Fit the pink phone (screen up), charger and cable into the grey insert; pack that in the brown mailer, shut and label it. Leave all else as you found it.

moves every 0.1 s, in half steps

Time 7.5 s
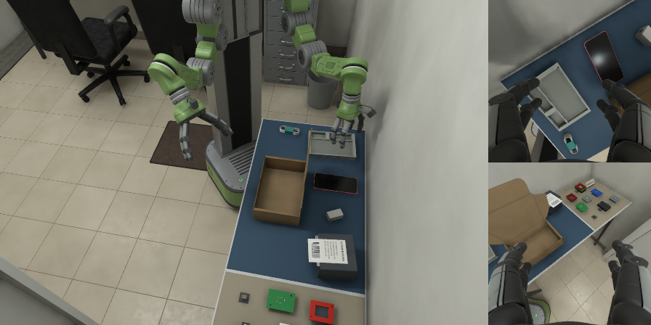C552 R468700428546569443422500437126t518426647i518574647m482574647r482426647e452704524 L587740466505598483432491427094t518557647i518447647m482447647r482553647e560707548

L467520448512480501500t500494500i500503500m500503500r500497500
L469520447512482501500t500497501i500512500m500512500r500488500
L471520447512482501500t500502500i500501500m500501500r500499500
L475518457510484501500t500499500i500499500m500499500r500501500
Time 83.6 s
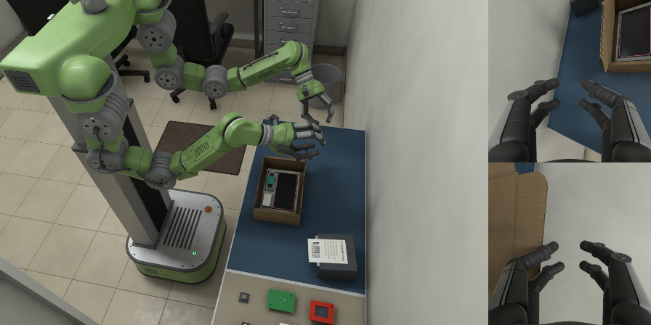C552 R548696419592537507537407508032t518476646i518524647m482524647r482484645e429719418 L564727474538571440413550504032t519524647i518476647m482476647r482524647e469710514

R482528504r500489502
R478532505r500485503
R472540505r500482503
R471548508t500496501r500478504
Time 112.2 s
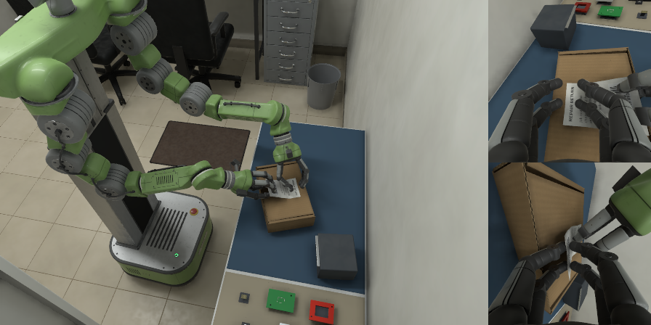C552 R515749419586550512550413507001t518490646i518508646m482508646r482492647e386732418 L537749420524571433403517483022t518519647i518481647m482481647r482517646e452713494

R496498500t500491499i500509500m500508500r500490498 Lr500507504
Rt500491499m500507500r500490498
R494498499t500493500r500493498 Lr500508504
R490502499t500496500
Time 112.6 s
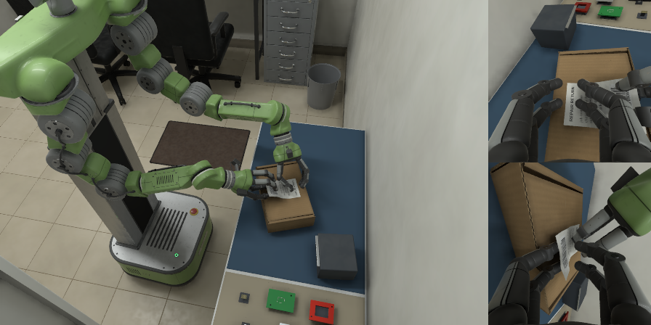C552 R515749419586550512549413507020t518480646i518516646m482516646r482483646e386732418 L537749421524571433403517483022t518519647i518481647m482481647r482518646e452713494

R488502497t500502500i500496499m500496499r500502499
R486504498t500508498i500489497m500489497r500510497 Lr500508504
R484502498t500513496i500484494m500484494r500515495
R481500496i500487494m500487494r500514494
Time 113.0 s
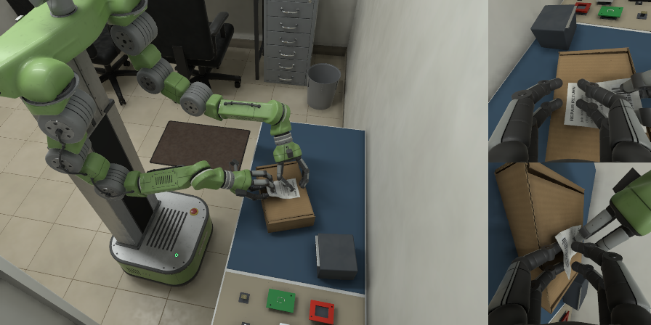C552 R514749419586550512549413507006t518485646i518507644m482507644r482489645e385732418 L537749420524571433403517483022t518519647i518481647m482481647r482519647e452713494

R479498496t500507498i500494498m500494498r500509497 Lr500507503
R477496497t500503500i500501502m500500501r500504499
R473494495t500501500i500503503m500502502r500502500 Lr500504503
R471496495t501499500i500503502m500502502r500499500 Lr500502502
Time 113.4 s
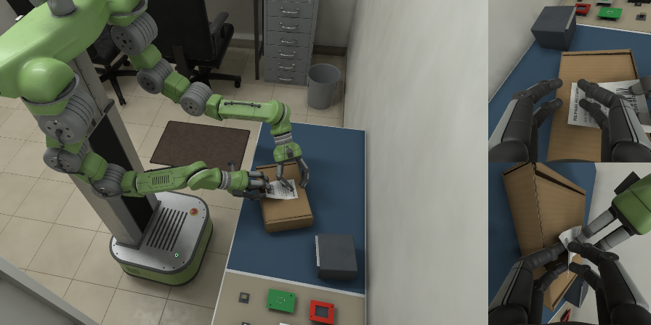C552 R511749418586550512549413507002t518487646i518505644m482505644r482490646e382732418 L537749420524570433403516483022t518519647i518481647m482481647r482525648e452713494

R479498496t501501499i500501501m500501501r500503499 Lr500499502
R490498497t501501500i500501501m500501501r500502499 Lr500500502
Rt500501500i500501501m500501501 Lr500503502
Ri500501501r500501500
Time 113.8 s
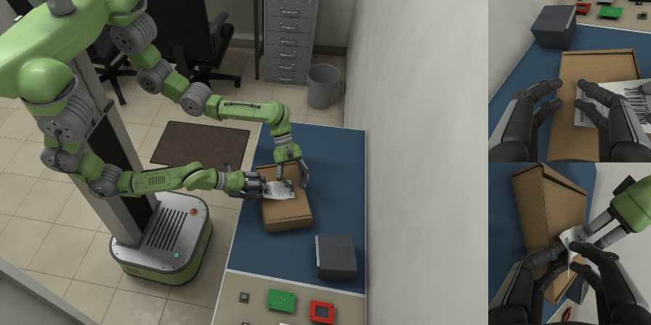C552 R509749418586550512549413507004t519487646i518507645m482507645r482490646e380732419 L537749420524570433403517483022t518519647i518481647m482481647r482515646e452713493

Rt500501500i500499500m500499500r500503499 L497520504r500508503
R500500500t500505498i500494498m500493498r500508497 L497508504r500509503
R502500500t500509496i500488494m500488495r500513494 L497492506r500510503
R504498500t500509496i500487494m500487494r500514493 L496480515r500511503
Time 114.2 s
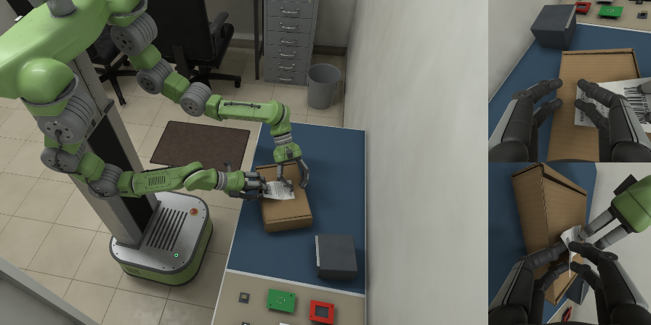C552 R509749418586550512550413507000t519490645i518505645m482506645r482492645e380732419 L537749420524571434403517483022t518519647i518481647m482481647r482518647e452713494

R504498500i500488494 L493472525500502500500
R500498502t499503499i500495498m500493497r500509496 L489478544r500498499
L487490558500504500500r500495498
Ri500496498 L487500562r500494498
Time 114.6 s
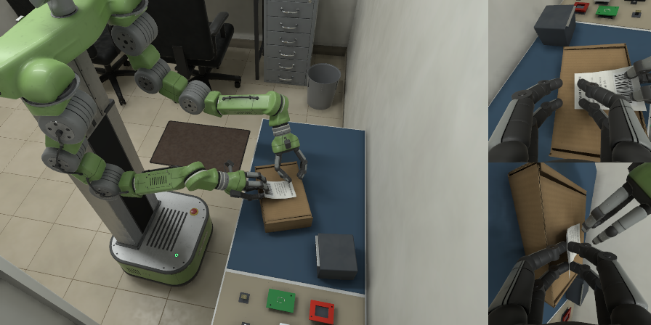C552 R510749418586550512550413507000t518491645i518504644m482505645r482493645e381732419 L535745429523571434403517484022t518519647i518481647m482481647r482522648e450713498

L489504558500504500500
L493512541
L495520523
L497524510500500500500
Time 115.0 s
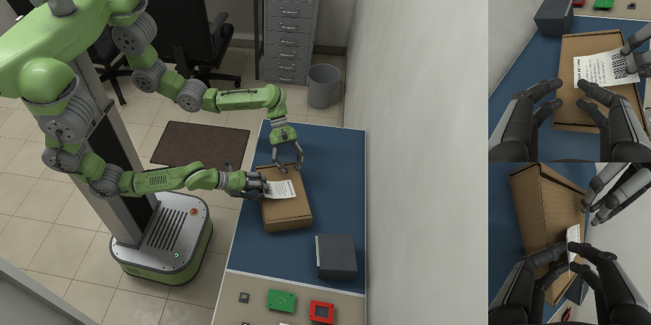C552 R510749418586550512550413507000t518491645i518504644m482505645r482493645e381732419 L534747438522571433402517486022t518519647i518481647m482481647r482519647e447715502

L497522504
L498512502
hold
hold
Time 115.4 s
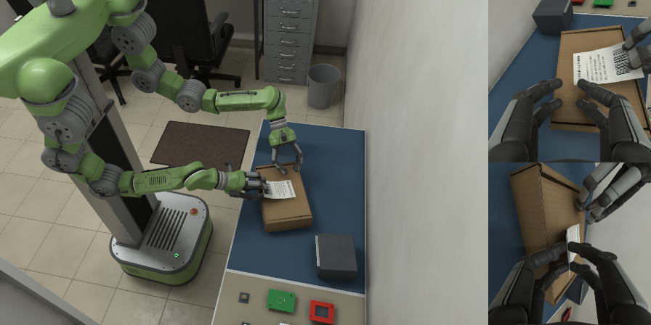C552 R509749418586550512550413507000t518491645i518504644m482505645r482493645e381732419 L534749438522571433402517486022t518519647i518481647m482481647r482518646e447716502

hold
L498510502
Lr500501501
R500500500
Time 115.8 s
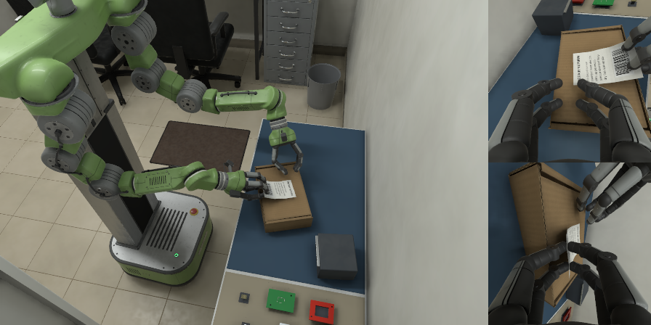C552 R510749418586550512550413507000t518491645i518504644m482505645r482493645e381732418 L534749438522571433402517486022t518519647i518481647m482481647r482518646e447716502

hold
R500500502
hold
hold
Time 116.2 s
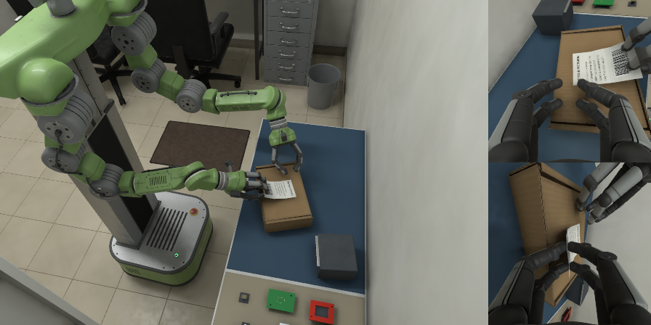C552 R510749418586550512550413507000t518491645i518504644m482505645r482493645e381732418 L534749438522571433402517486022t518519647i518481647m482481647r482518646e447716502

R508488501502502500500 Lr500502501
R516476500504504502500
R520468502504506502500i500496499
R520468502 Lr500502502
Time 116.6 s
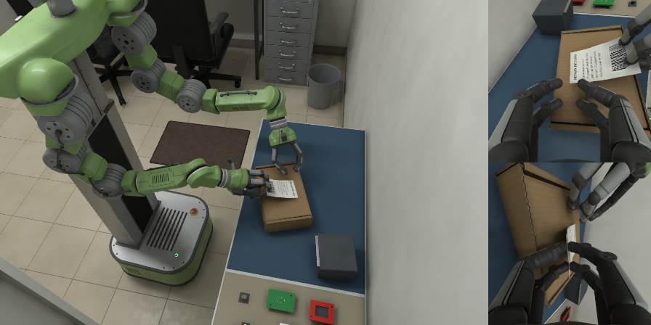C552 R513745418586550511550414504000t518491645i518504644m482505645r482493645e384731418 L534749438522571433402517486022t518519647i518481647m482481647r482519646e447716502

R518468502502504502500t500504498m500492496
R514466500504504502500 Lr500502502
R512462501504504500500
R508462501 Lr500503501
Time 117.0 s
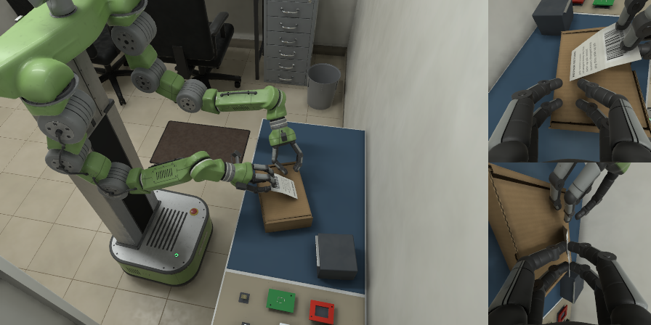C552 R516738418586550510551414500000t518491645i518504645m482505645r482493645e389729418 L534749438522571433402517486022t518519647i518481647m482481647r482518647e447716502

R506462501
R504466502
R502478500
hold
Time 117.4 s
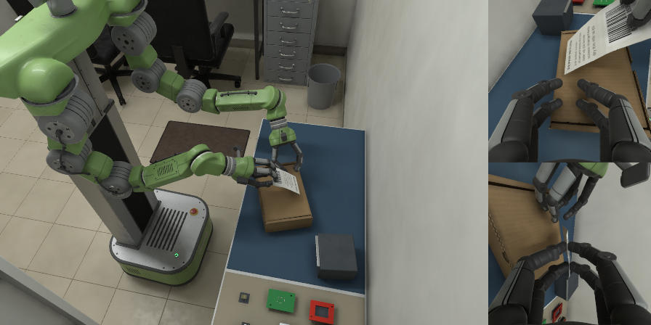C552 R517731418586550510551414500000t518491645i518504645m482505645r482493645e392728418 L534749438522571433402517486022t518519647i518481647m482481647r482519646e447716502

hold
hold
R498514504 L498502500r500503502
R497528508 L496492500r500504502
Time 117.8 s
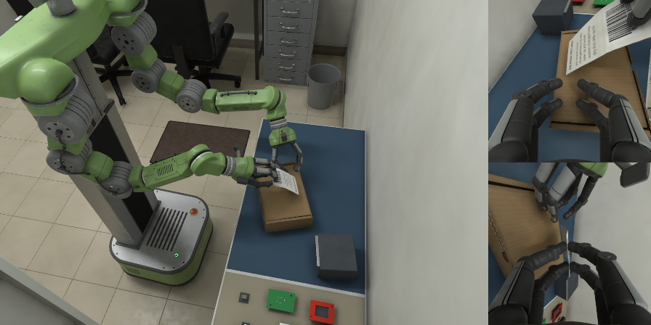C552 R517732418586550510551414500000t518491645i518504645m482505645r482493645e392728418 L534749438522571433402517486022t518519647i518481647m482481647r482518647e447716502

R495536509498498500500 L496482497
R493534507 L495474491r500502500
R490530503i499496498 L498478480r500498499
R490528501t500503499i499496498 L500486470
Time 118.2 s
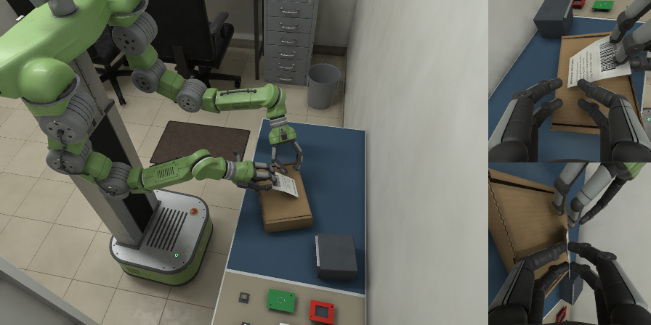C552 R516740419586551510551414501000t518491645i518504645m482505645r482493645e389730418 L534745436522571433402517486022t518519647i518481647m482481647r482521648e447715501

R492526499i499496498m499493497 L501494462r500498499
R492524499i499496498m499493497 L503502457
R492524499i499496498m499493497 L505506455
R492522499i499496498 L503506457
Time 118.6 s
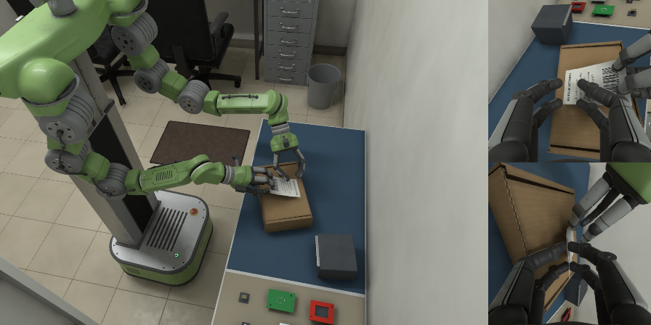C552 R515745419586551510551414501000t518491645i518504645m482505645r482493645e386731418 L535745427522571433402517486022t518519647i518481647m482481647r482519647e450713497

R492522501i499496498 L502514464
R492518501i499496498 L500522470
R494510501i499496498r499509495 L501526478
Ri499496498r499509495 L501526488
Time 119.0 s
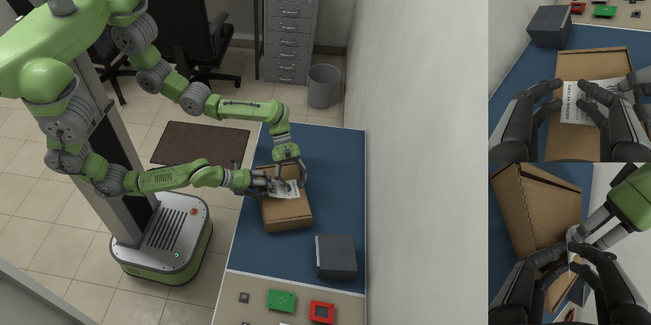C552 R514749419586550510551414501000t518491645i518504645m482505645r482493645e384731418 L535749420522571433402517486022t518519647i518481647m482481647r482518646e452713494

Ri499496498r499509495 L498530496
Rt500504498i499494497m499491496r499512494 L498532498
Rt500506498i499493497m499489495r499513494 L498532500r500504503
Rt500507497i499491496m499488494r499515493 Lr500505504
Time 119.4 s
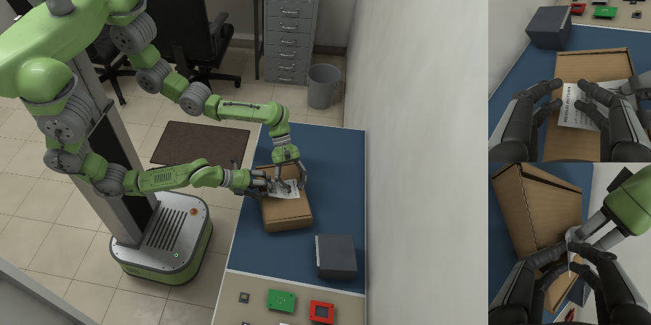C552 R514749419586550510550414501000t518491645i518504645m482505645r482493645e385731418 L535750419522570432403517486022t518519647i518481647m482481647r482515643e452713493

Rm499488494r499514493 L500530502r500506505
Ri499490495m499488494r499514493 Lr500507506
Rt500504498i499493497m499491496r499511495 Lr500508506
R502498500t500502500i500498499m500497499r500504499 Lr500509507
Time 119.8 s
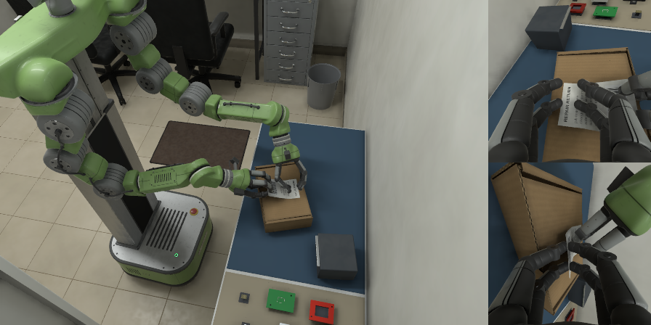C552 R514749419586550510550414501000t518491645i518504645m482505645r482493645e385731418 L535750419522570433402517486022t518519647i518481647m482481647r482515644e452713493

R504498500t500499500i500501500m500501500r500499500 L500532502502500500500
Rt500499500i500502500m500501500r500499500 Lr500511507
Rt500498500i500502500m500502500r500498500 Lr500512506
Rt500497500i500503500m500503500r500498500 Lr500513506
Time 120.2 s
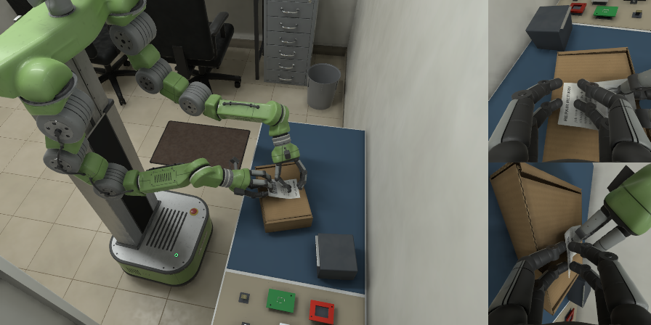C552 R514749419586550510550414501000t518490646i518506645m482507645r482491646e385731418 L535749420523571433403517485022t518519647i518481647m482481647r482515645e452712493

Rt500494500i500507501m500507501r500494500 Lr500514506
Rt500493500i500509501m500508501r500492500 Lr500515506
Rt500493500i500508501m500507501r500492500
Rt500494500r500493500 Lr500516506
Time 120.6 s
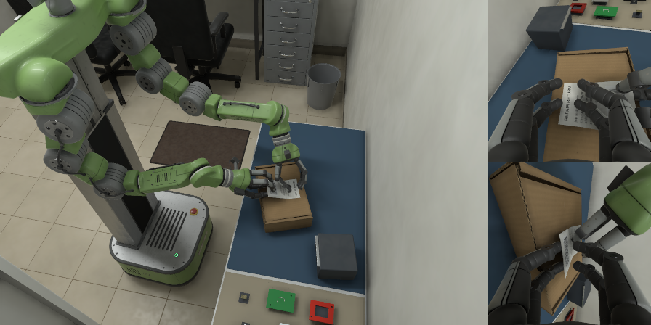C552 R514749419586550510550414501016t518482646i518514646m482514646r482484646e385731418 L535749420523571433403517485022t518519647i518481647m482481647r482516645e452712493

Rm500503500 Lr500517506
Rt500499500i500498500m500498500r500499500
R498502498t500507498i500492497m500491497r500507498 Lr500518506
R496502498t500512497i500486495m500485495r500514496
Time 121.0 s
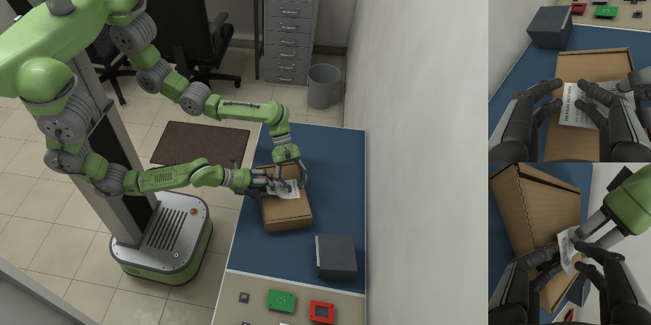C552 R514748419586550510550414501017t518480646i518513646m482514646r482484646e385731418 L535749420523571433403517485022t518519647i518481647m482481647r482516646e452712493

R492500499t500512496i500486494m500485494r500515494 Lr500519506
R490498497i500490496r500511495
R488496497t500503499i500498500m500497499r500506498 Lr500518506
R485498496t500501500i500502502m500500501r500503499 Lr500518506
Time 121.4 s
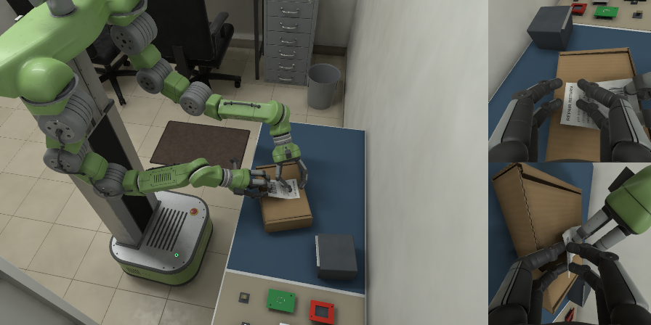C552 R513749419586550510550414501000t518488644i518503642m482504643r482491645e384731418 L536749420522571433403517485022t518519647i518481647m482481647r482519646e452712493

R483498496t500499501i500504503m500502502r500501500
R481498496t500499501i500505503m500503502r500500499
R481496496t500501500i500503502r500501499 Lr500517506
R481496496i500502501m500502501
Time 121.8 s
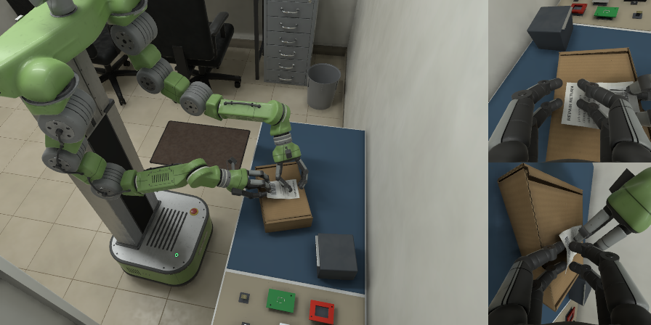C552 R512749419586550510550414501006t518485647i518507645m482507645r482488647e382731418 L536749420522571433403517485022t518519647i518481647m482481647r482520646e452712493

Rt501502499i500501501m500501501r500503499
Rt501501499i500501501m500501501
Rt500499501i500507502m500507502r500498499
Rt500496501i500509501m500509501r500495498 Lr500516505
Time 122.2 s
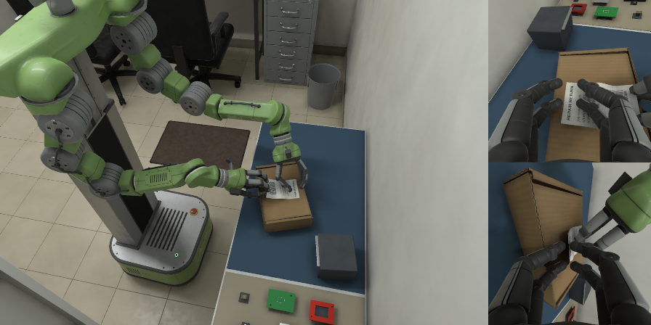C552 R510748419586550511550413501006t518487646i518509646m482509646r482487648e381731418 L536749420522570433403517485022t518519647i518481647m482481647r482519647e452712493

Rr500495498
Rr500497500
Rr500499500 Lr500519506
R502504498
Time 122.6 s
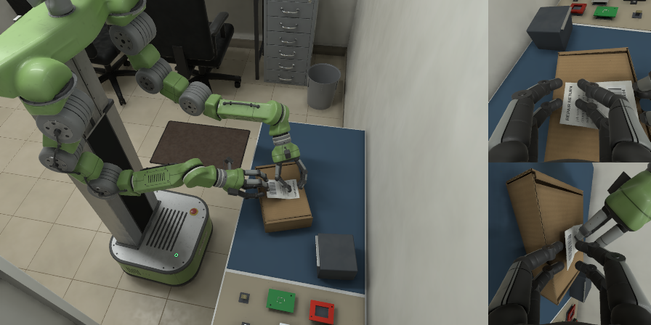C552 R509748419586550510550414501017t518483647i518517647m482516647r482483647e380731419 L535749420523570433403517485022t518519647i518481647m482481647r482518647e452712493

R500504498 Lr500519505
R498502496 Lr500520505
R496502497
R496502497
